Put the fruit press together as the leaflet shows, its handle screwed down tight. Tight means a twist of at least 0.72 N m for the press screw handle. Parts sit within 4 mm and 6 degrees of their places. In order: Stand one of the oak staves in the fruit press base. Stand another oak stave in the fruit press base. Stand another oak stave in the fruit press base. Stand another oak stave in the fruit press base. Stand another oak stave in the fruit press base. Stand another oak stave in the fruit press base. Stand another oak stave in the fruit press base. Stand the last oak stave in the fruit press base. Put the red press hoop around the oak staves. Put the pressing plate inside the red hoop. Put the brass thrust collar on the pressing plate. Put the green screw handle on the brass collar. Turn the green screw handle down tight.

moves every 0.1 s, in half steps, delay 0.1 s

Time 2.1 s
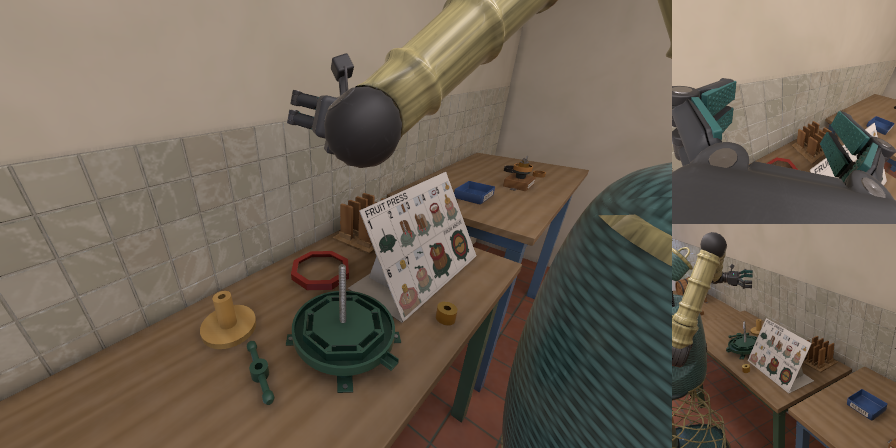C527 R497520396482507598595527516112e603452377

hold
B496500504
B485500515
B471499529
R500496489 B459498542
B450498550
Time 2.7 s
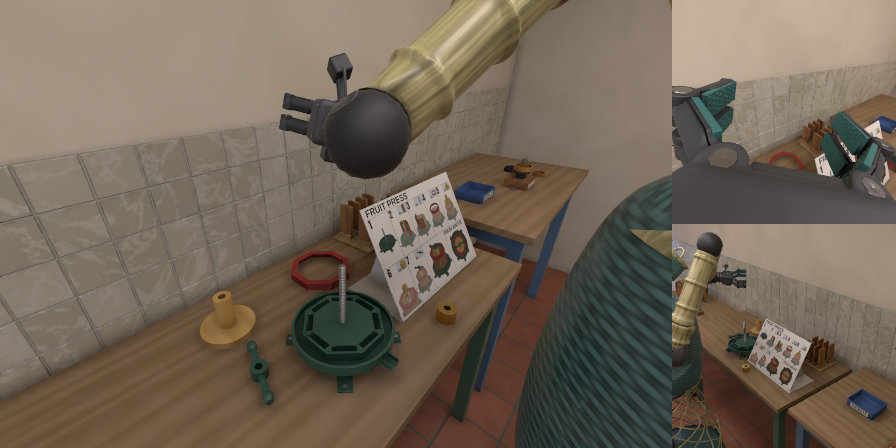C527 R494520377474507596593527524112e601452366

R500500497 B443497555
R502498499 B441497559
B443497556
B449497550
B458498541
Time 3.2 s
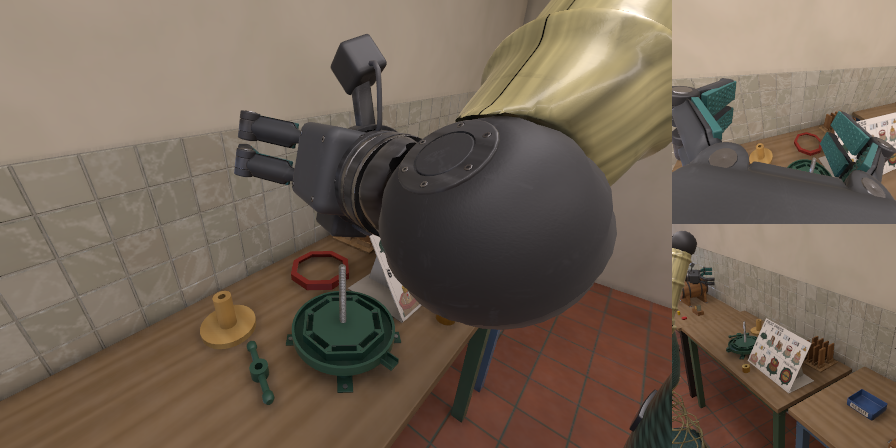C527 R493520323454507588586527543112e599452336

B470499528
R501502506 B484500514
R500502509
hold
hold
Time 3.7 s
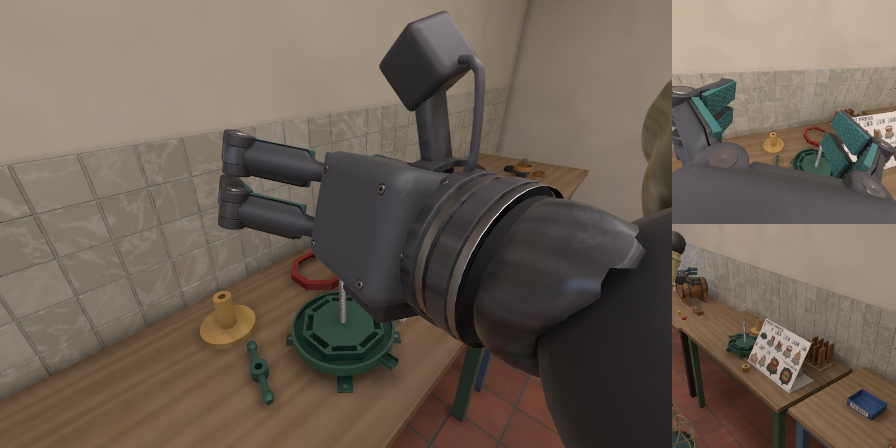C527 R495520311449508586584527547112e601452329

hold
hold
hold
hold
hold
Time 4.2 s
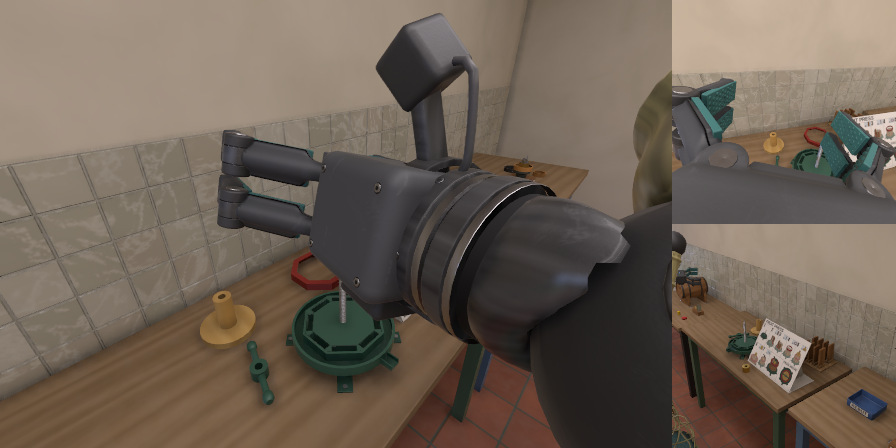C527 R495520310449507586584527547112e601452329

hold
E490495
E465483
E432467
E403453
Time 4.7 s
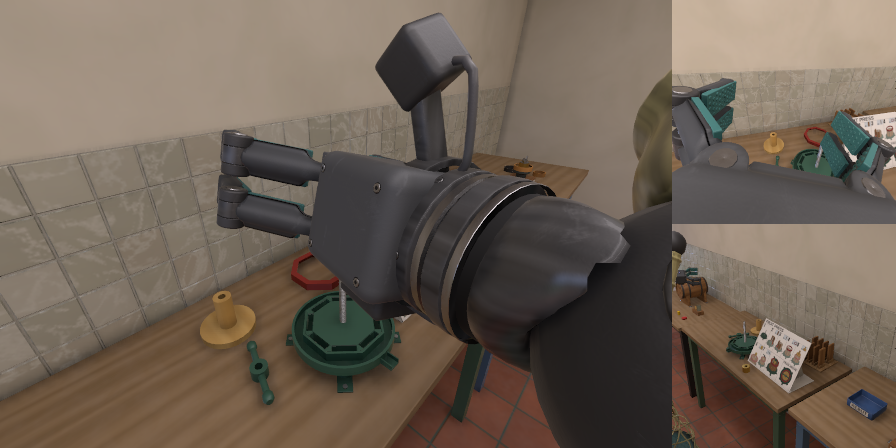C527 R495520310449507586584527547112e601452329

E387445
E391447
E413458
E447474
hold
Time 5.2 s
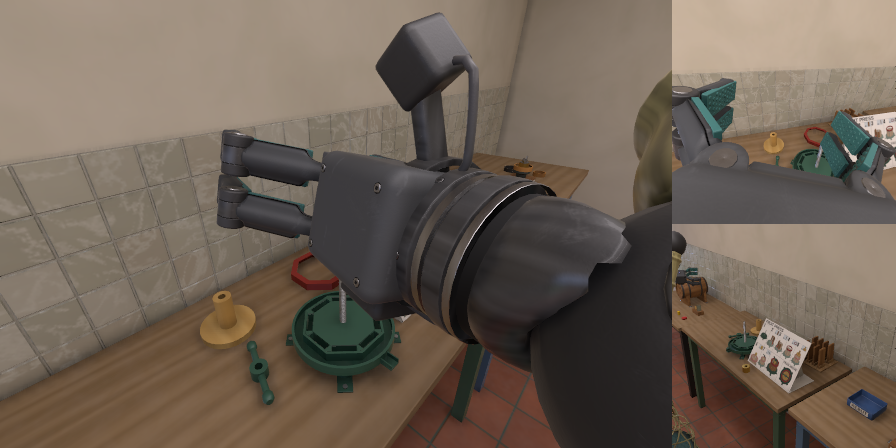C527 R495520310449507586584527547112e601452329

hold
hold
hold
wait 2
R500502504500500500460
R503508520497498496460
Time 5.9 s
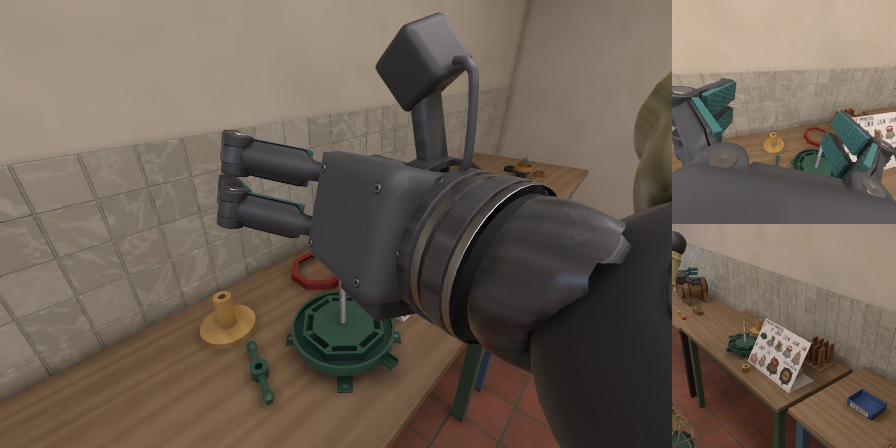C527 R495520311449508586584527548108e601452329

R507514542496496495460
R511524569492494494460
R513532588489494490460
R515536598489494487470
R515536600489492487500
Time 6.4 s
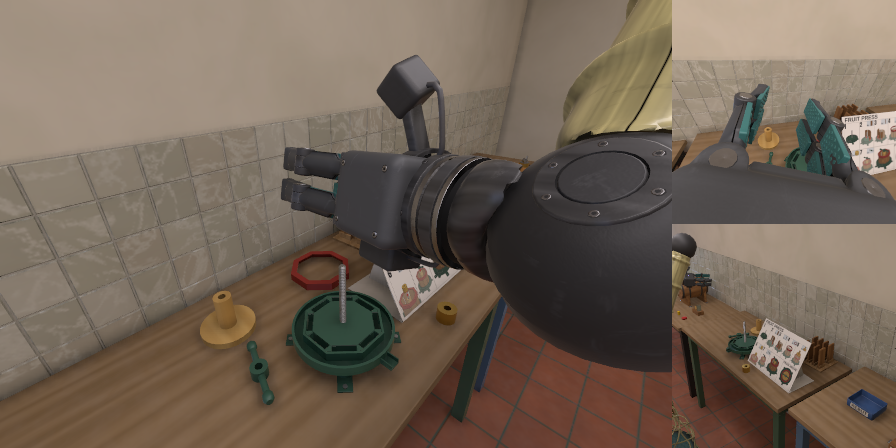C527 R498528332446519582583523550030e608454348

R515536600488492489500
R515536600489492487500
R515536600489492487500
R516536599489492487500
R516538599489492487500
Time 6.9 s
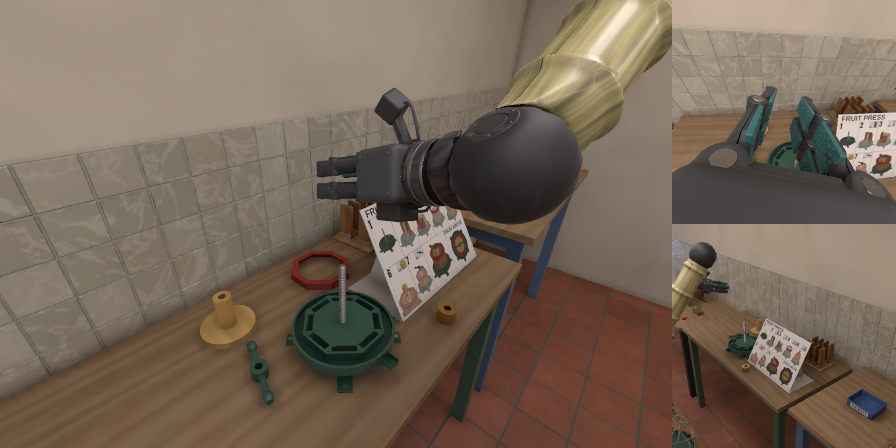C527 R502537357443533575582520554030e623462375

R515536600489492487500
R515536600490492488500
R516536599490492488500
R515536598489492486500
R516536599489492486500
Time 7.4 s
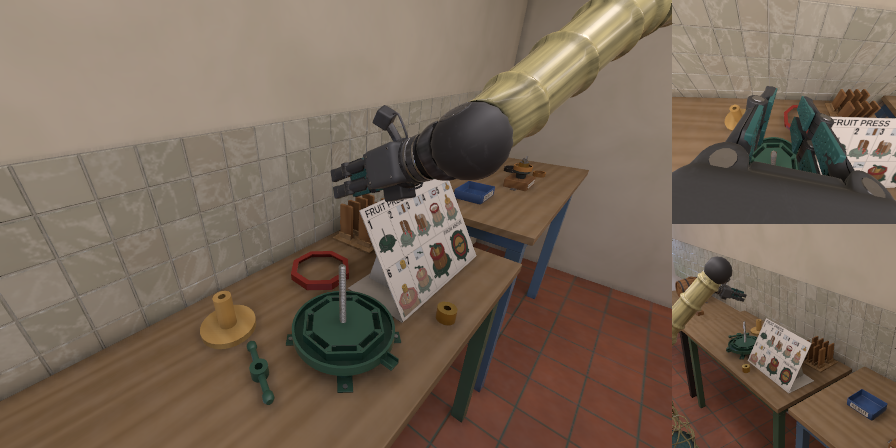C527 R506547385442547566580516558030e640474395

R516536599491492486500
R516536599491492486500
R516536599491494486500
R516534599490494488500
R516536599489492487500
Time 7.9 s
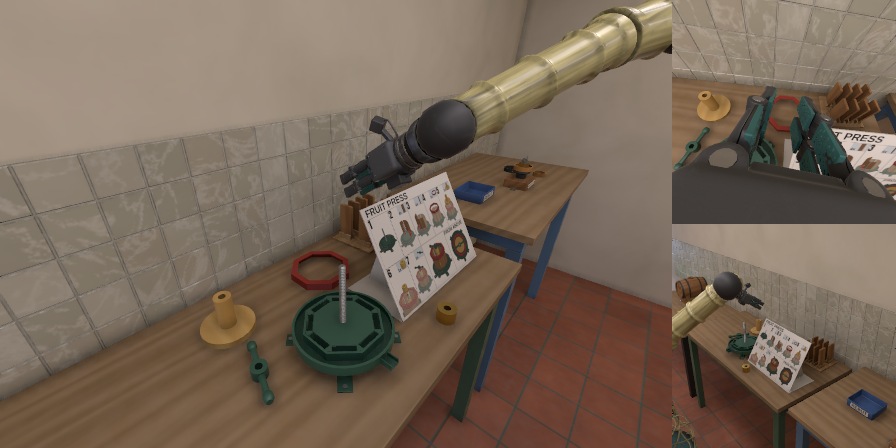C527 R511559415445562556577511563030e654485407

R516536599491492486500
R516538599491492486500
R516540596491492486500
R516542596491492486500
R516548594492492485500
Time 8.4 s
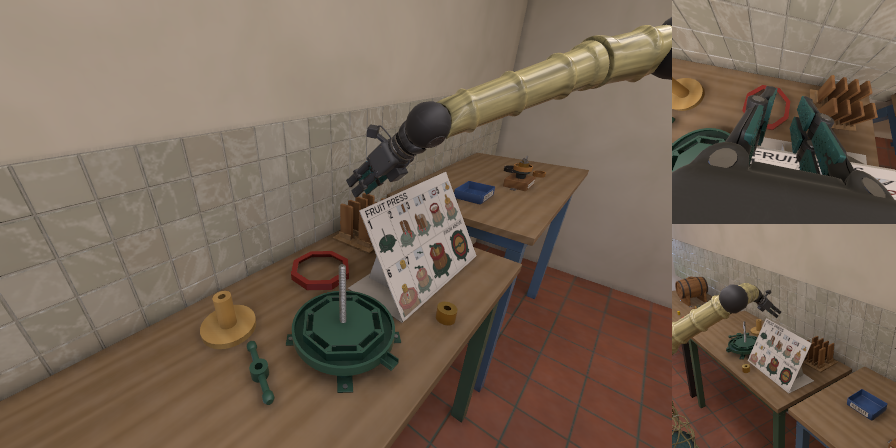C527 R516570442450573546573507568030e661495415

R516548594494492486500
R515548593493494487500
R515548593493494487500
R516552591493494487500
R516556587493492487500
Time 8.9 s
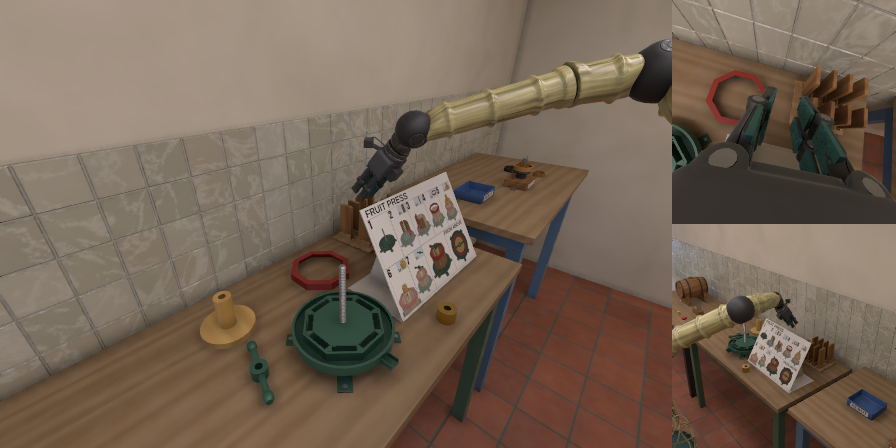C527 R519582466456581538569504572030e660507421

R515558584495492488500
R513554574497494489500
R510546559497496489500
R507532539
R503518524499498497500
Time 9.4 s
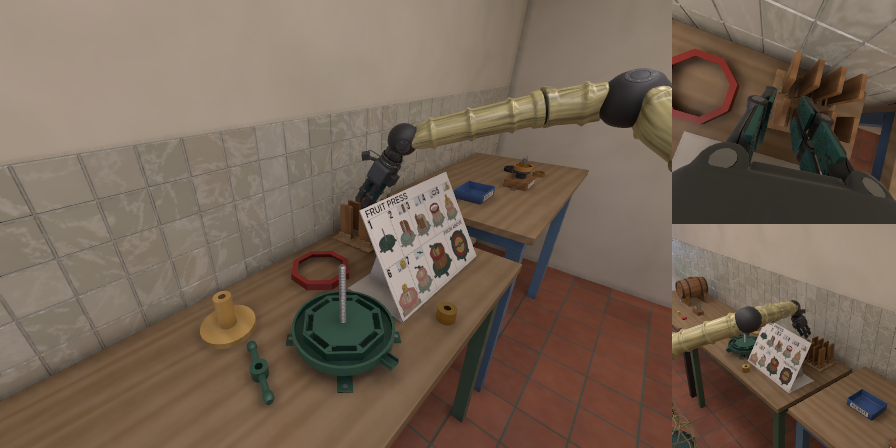C527 R523597485462587532565501576030e655519426

R502508510
R500502504
hold
hold
hold
R497510496501502498500
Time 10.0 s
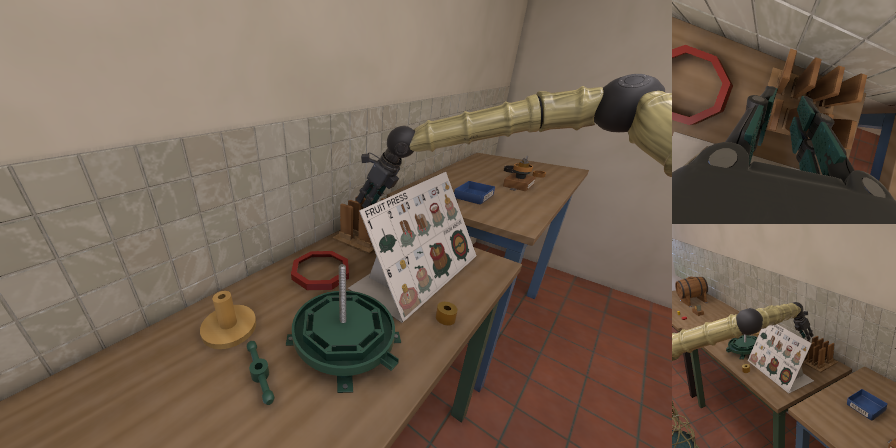C527 R523597486462587531565501576030e654520427

R492528494
R492540494
R495542497
R498534499
R501524498500500500470
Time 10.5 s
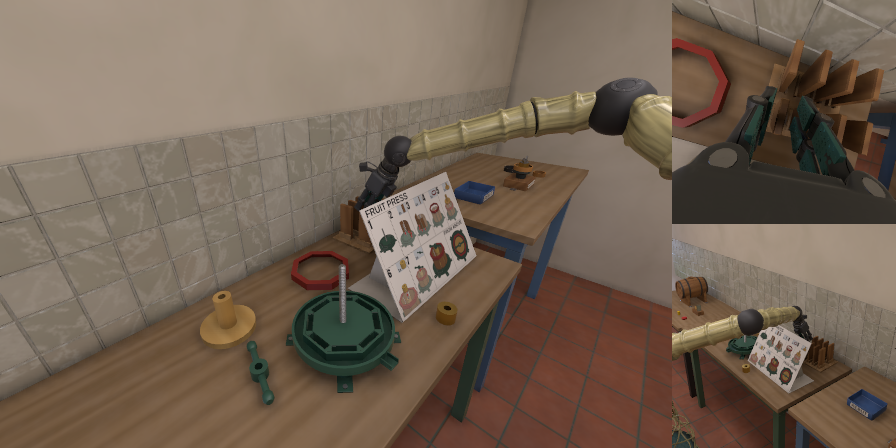C527 R521607485463587532565500576030e651523427

R501514498
hold
hold
R498500499
R498488499
R498466499
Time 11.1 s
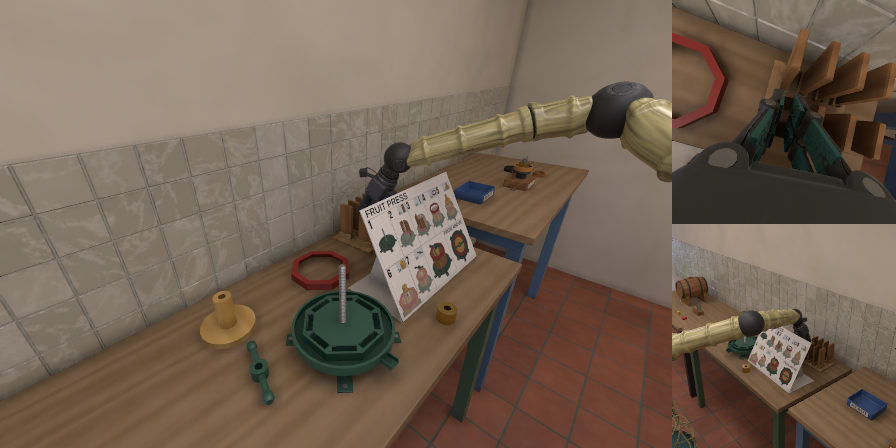C527 R522608485464587532565500576011e651523428

R499436493
R499412484
R497402467
R496404451
R495406441500502500500
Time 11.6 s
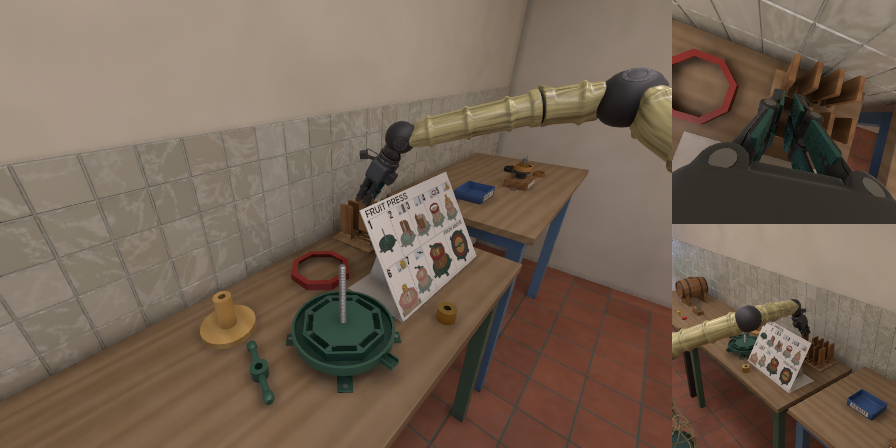C527 R521588480463587532565500576011e655513424

R494406438
R495408436
R495410436
R495408436
R495408436500502500500
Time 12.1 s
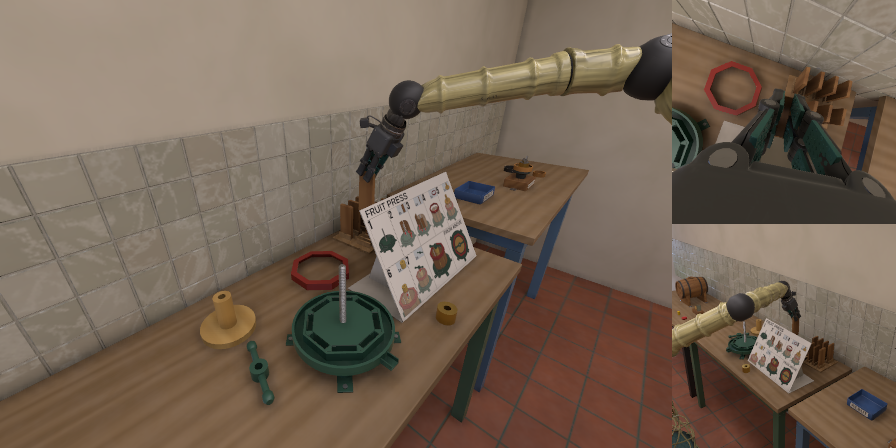C527 R520563463463587533566500575011e658499417

R494408438
R494410438
R494418434
R494432429498502499500
R493454418
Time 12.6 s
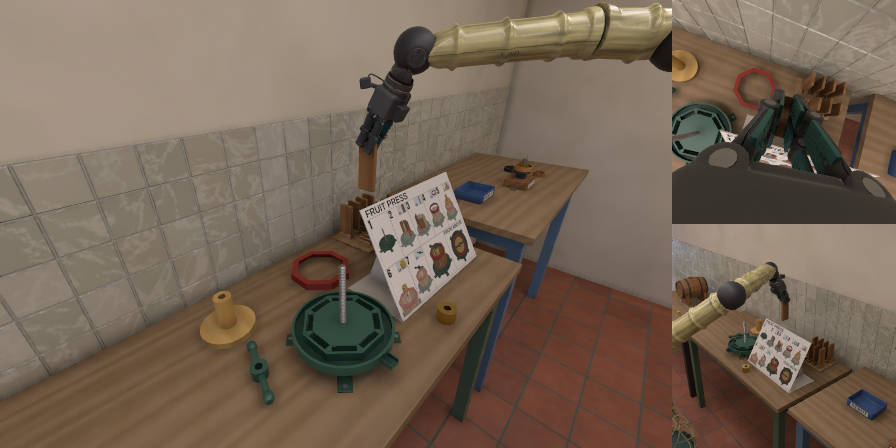C527 R519538444464587533567500574011e659487409

R492478403500502500500
R493494393
R492498390
R493502397498502499500
R492510408
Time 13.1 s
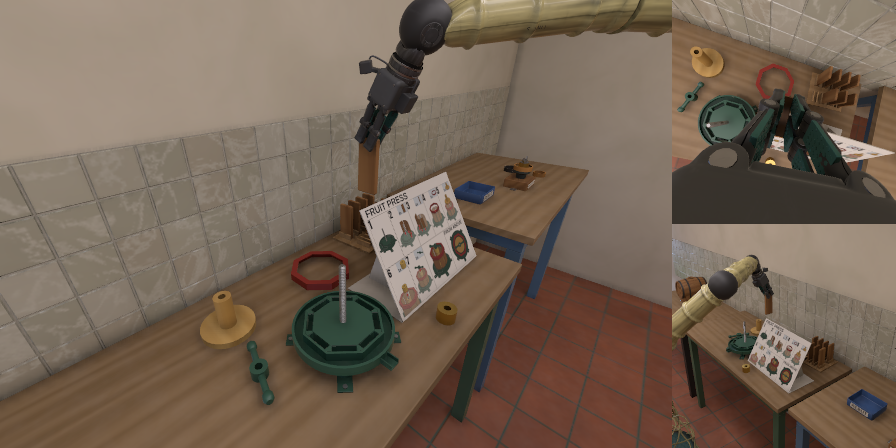C527 R517535416465587534569500573011e657477401

R493532427
R495556448
R498582465
R498598474500500500500
R497604476
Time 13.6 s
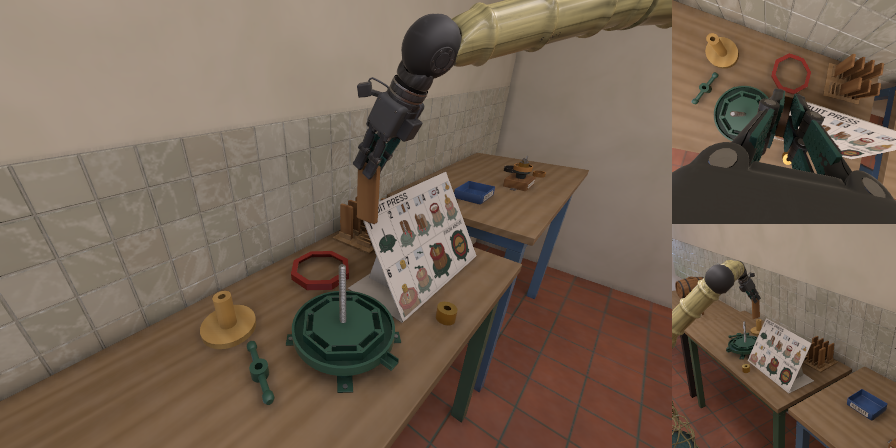C527 R516553402465587534569500572011e652476399

R498606474
R498606474
R497606476500502500500
R499598481
R498588486
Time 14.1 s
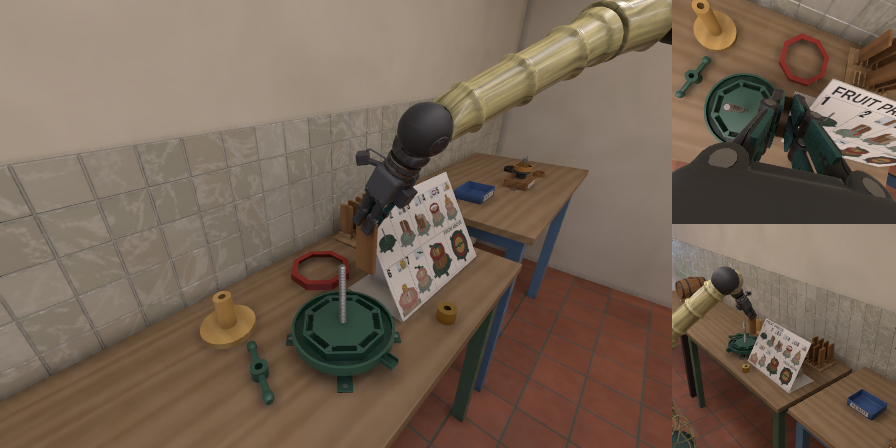C527 R515582396465587535570499572011e641481402

R500566491
R501544498
R501524498
R501510498
hold
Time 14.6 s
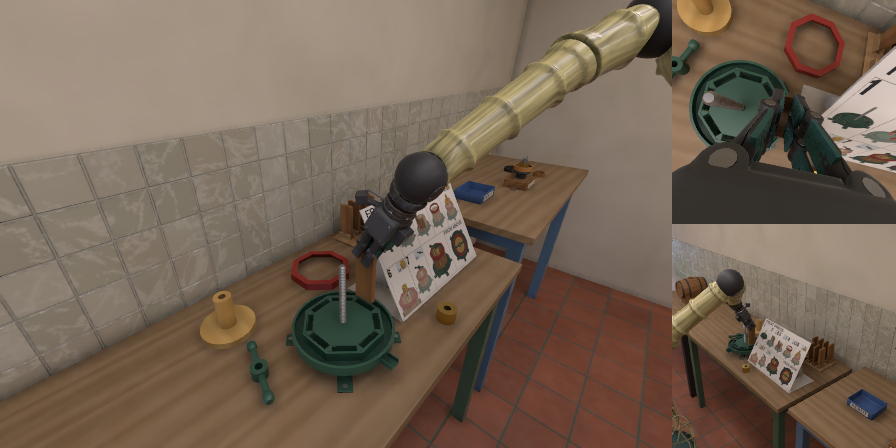C527 R515593395465587534570499572011e636484404

hold
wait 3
R498500499
R496504498
R497508496500498500500
R497510496
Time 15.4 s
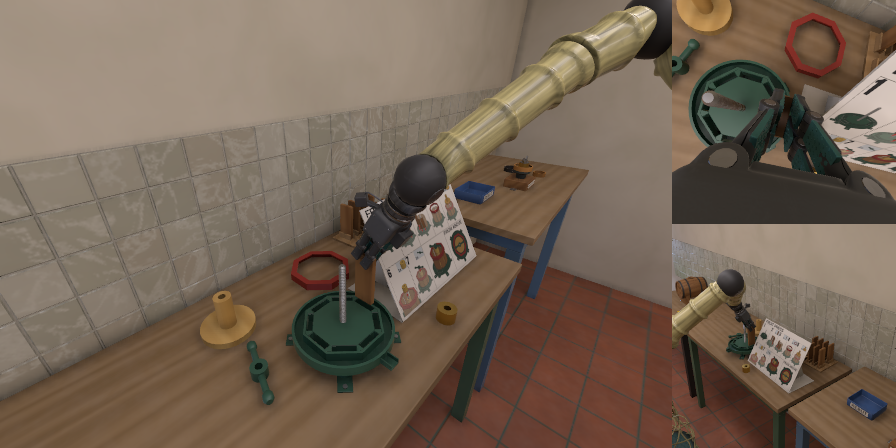C527 R515594394465587534569499572011e636485404

R499510497
R498512499
R500512500
R500510500
R501508498
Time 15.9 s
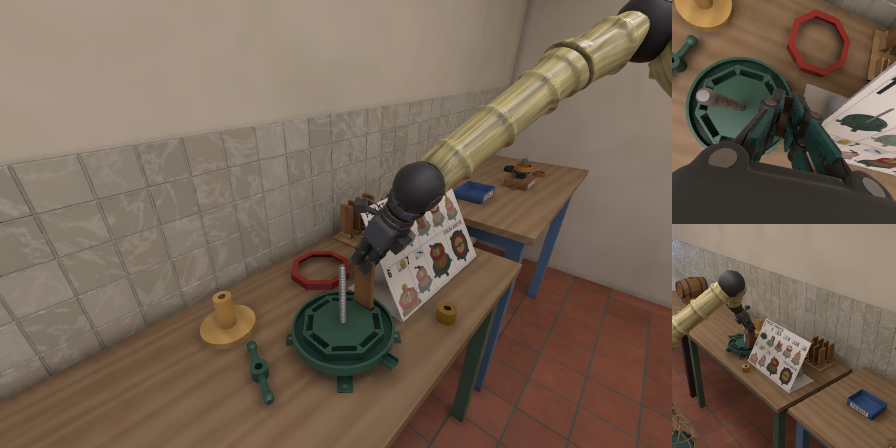C527 R515597394465587534569500572011e634486404

R499510497
R498510499
R498510499
R500510500
R500510500
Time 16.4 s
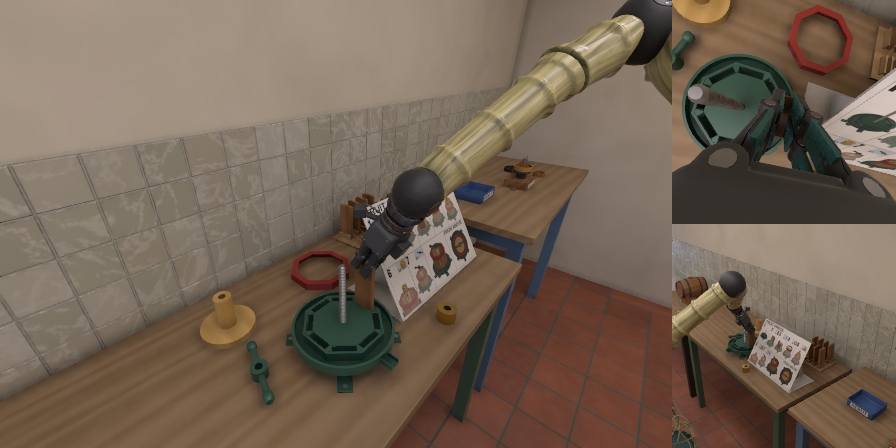C527 R515601394465587534569499572011e633487405

R498510499
R498510499
R500510500
hold
hold
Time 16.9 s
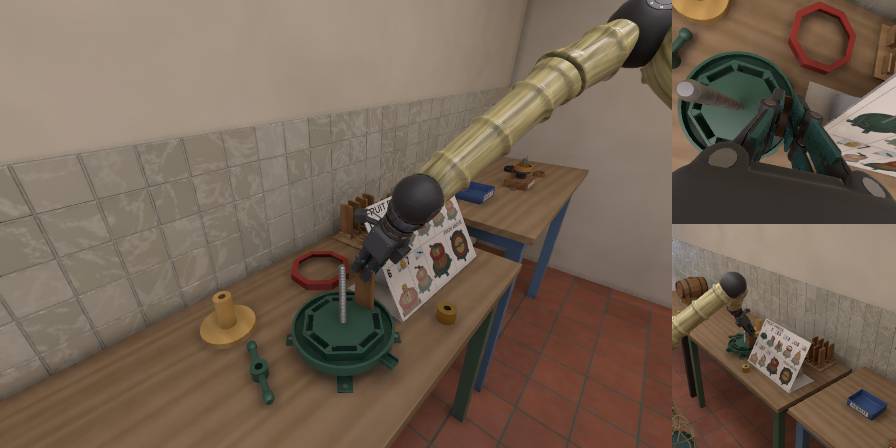C527 R515602394465587534569500572011e632488405

R498504499500500500518
hold
hold
R500504500
hold
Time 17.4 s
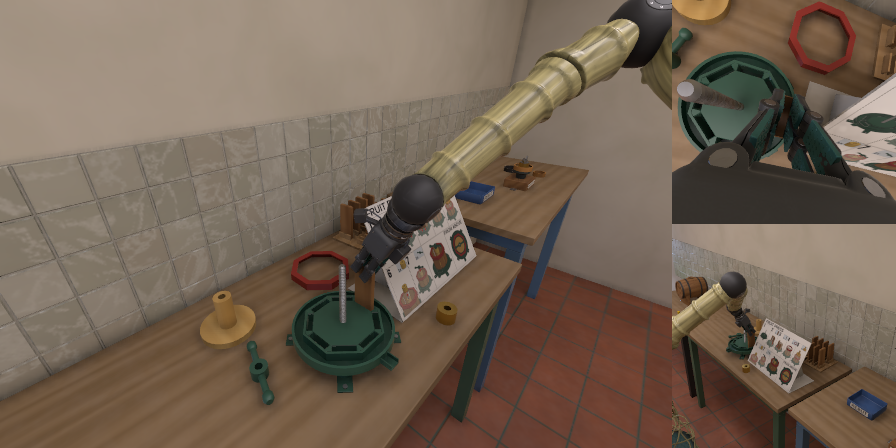C527 R515602394465587534569499572015e632488405

hold
hold
hold
R500496500
R500478500
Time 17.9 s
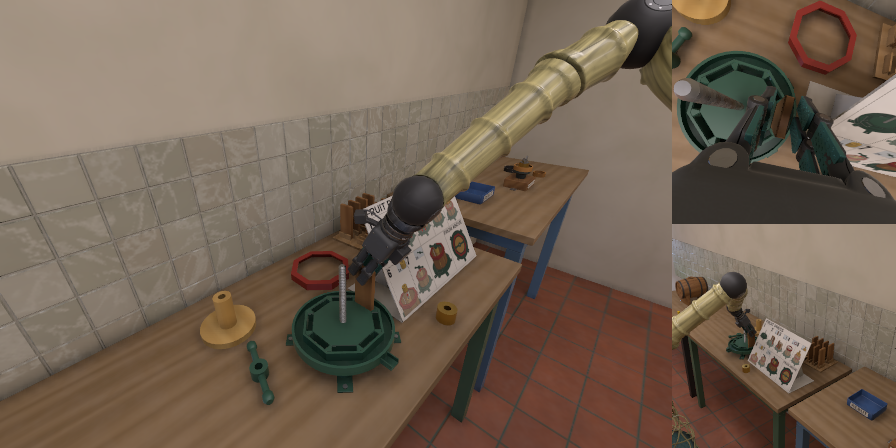C527 R515603394465587534569500572029e632488405

R500456500
R500428504
R502408510
R505400521
R504400531
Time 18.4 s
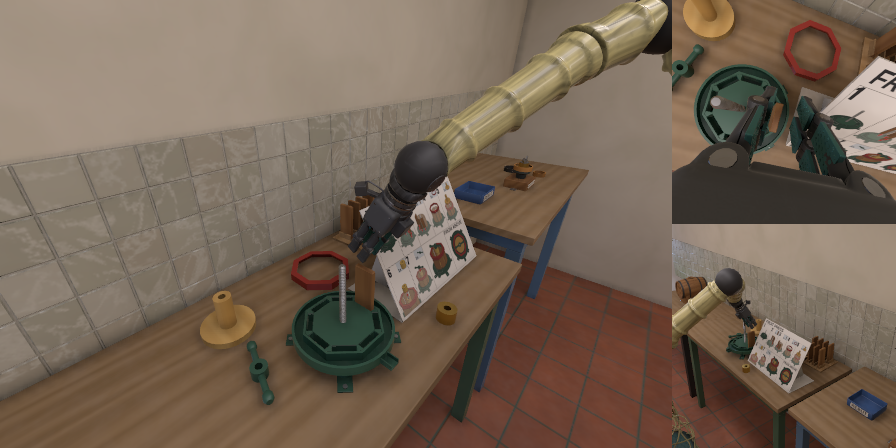C527 R515583397465587534569500572029e642481402

R506414553500498500500
R510434573
R512456590
R514472600
R515486605500498500500
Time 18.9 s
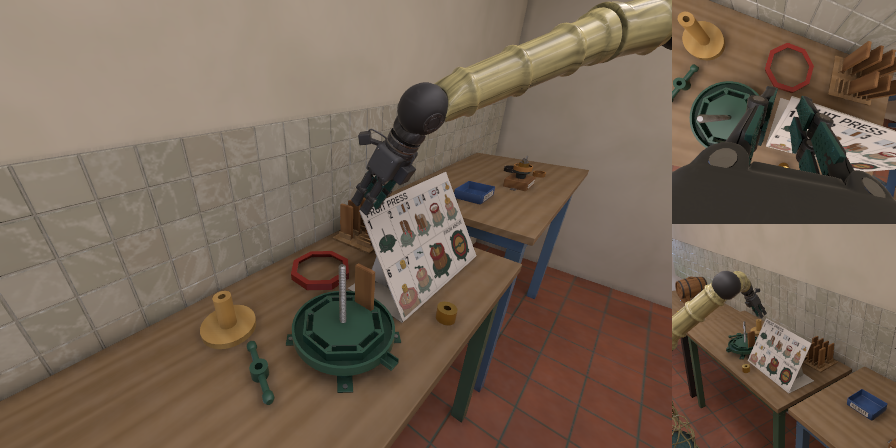C527 R518566417464587533568500573029e654484406

R516496608
R516504608
R515510605
R513526601502498501500
R513540597
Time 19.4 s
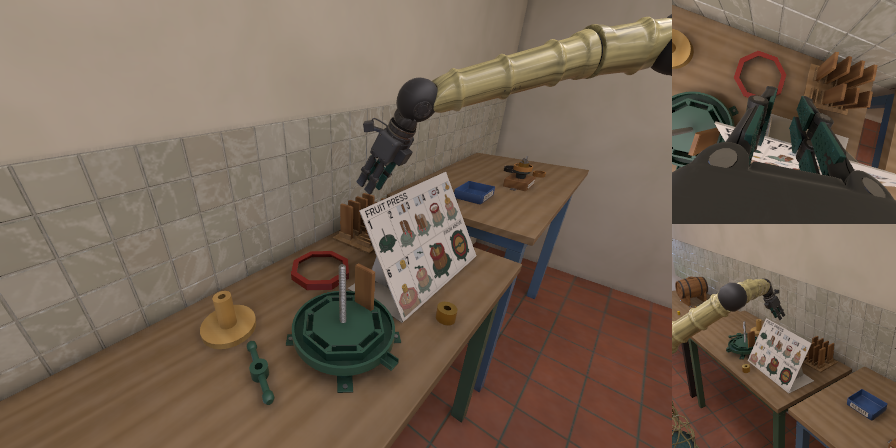C527 R522569449464587532567500575029e660494414

R512552594
R512556590500500500500
R513558588500498500500
R512558590
R514560591
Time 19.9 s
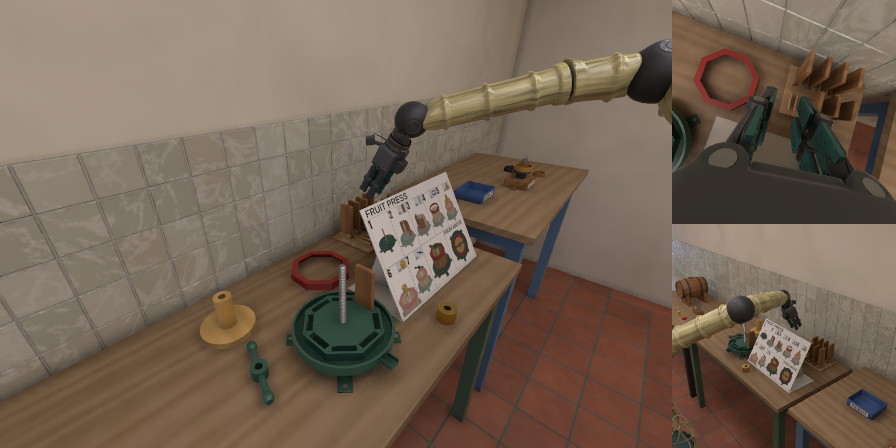C527 R525583472463588531566501575029e660507421

R512560585
R510554575502498501500
R509546565
R506532546
R502518526
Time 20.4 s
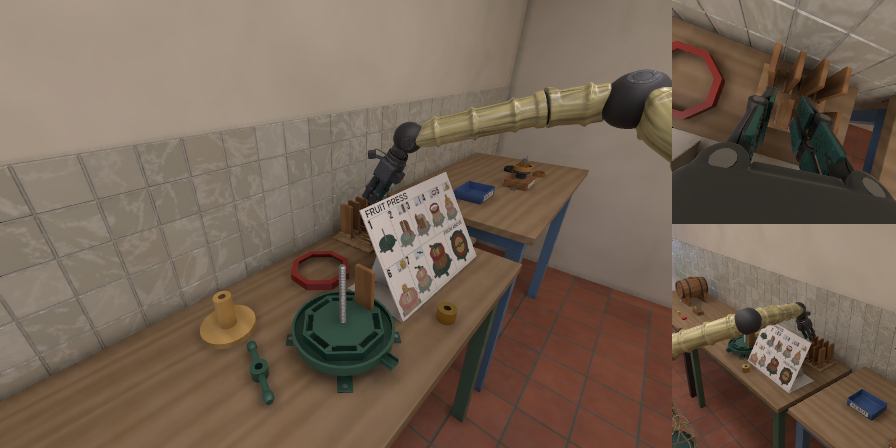C527 R528598493463587531565501576029e657519426

R501506512
R500500504
hold
hold
hold
hold
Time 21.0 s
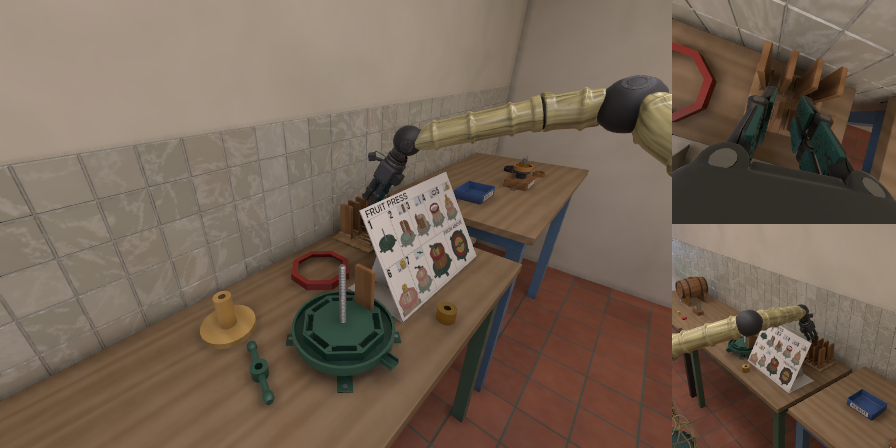C527 R529598494463587532565501576029e657520427

R499508497
R498524495501500498500
R498536495
R499538497
R501534498
R501524498
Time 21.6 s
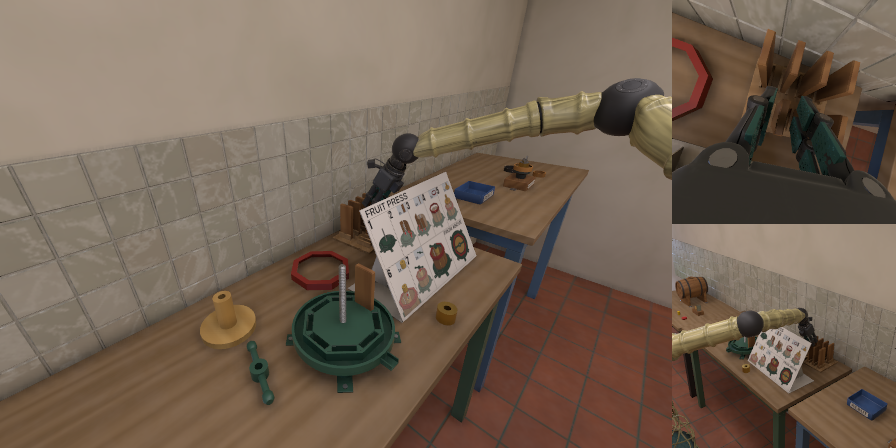C527 R529607493463587532565500576029e656523428

R499512497502500501470
R499504497
hold
hold
R500488500
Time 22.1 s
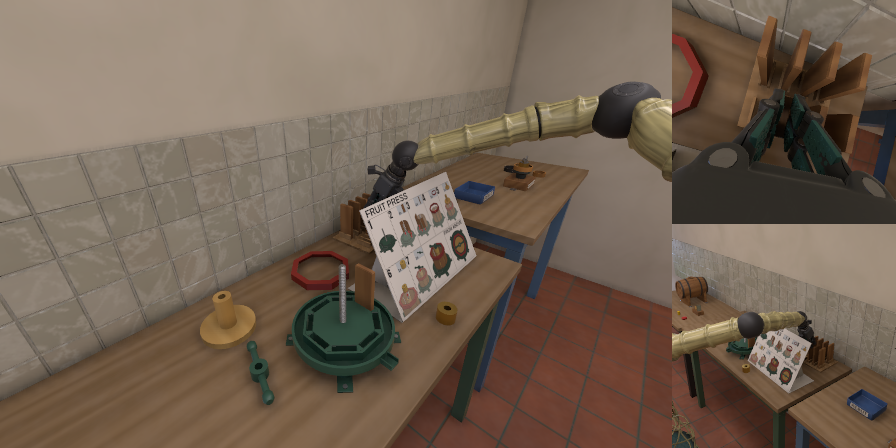C527 R529609493463587532565500576011e656524428

R500468500
R497440494500498500500
R495418484500496500500
R491410466500494500500
R484412444500488500500
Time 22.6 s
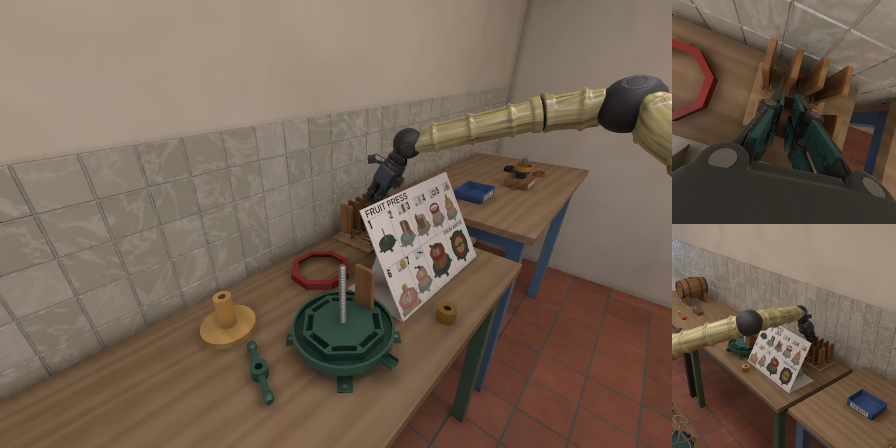C527 R528592490462587531563500578011e658517426

R478418430498484499500
R478420425498484499500
R476420424500484500500
R478422425500482500500
R476422424500482500500
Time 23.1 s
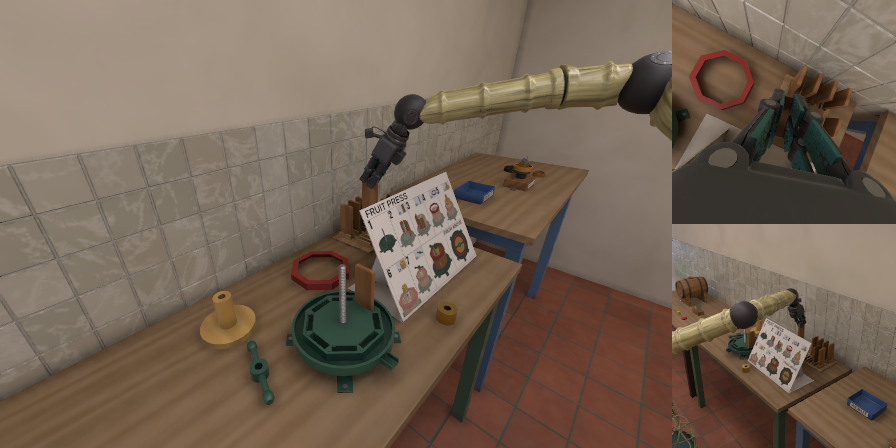C527 R522572472458587526552499585011e661507421

R478422425500484500500
R476422424498484499500
R478420425498482499500
R478422425500482500500
R478422425500484500500
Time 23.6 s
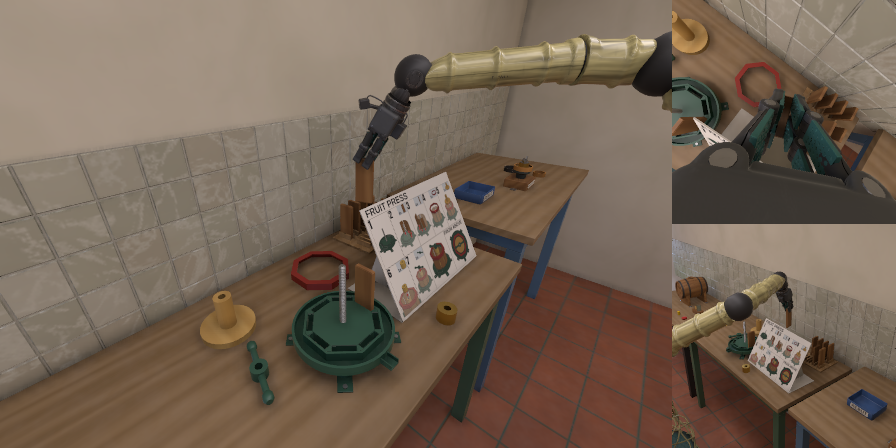C527 R516549450454587518536499593011e661499417

R477428423500484500500
R474440416498482499500
R473460409498478499500
R470482401500476500500
R472502402499478502500
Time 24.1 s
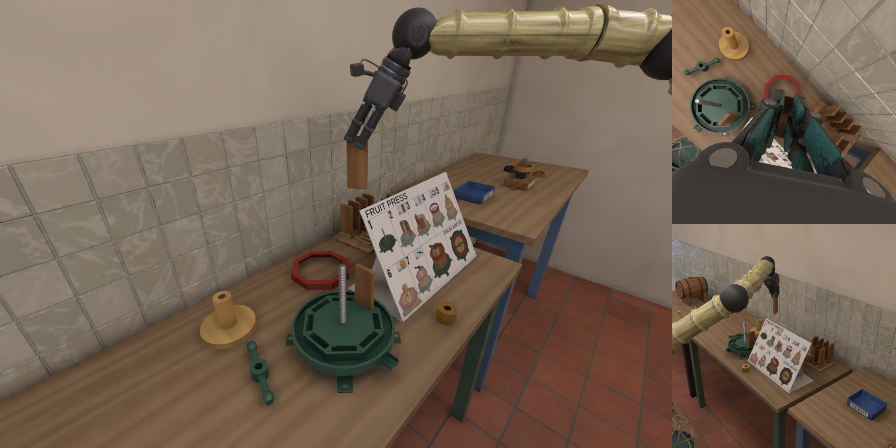C527 R510535428452587510520499598011e656493413

R475512413499480502500
R480532431500484500500
R485560451498488499500
R488586467498492499500
R491600473499494502500
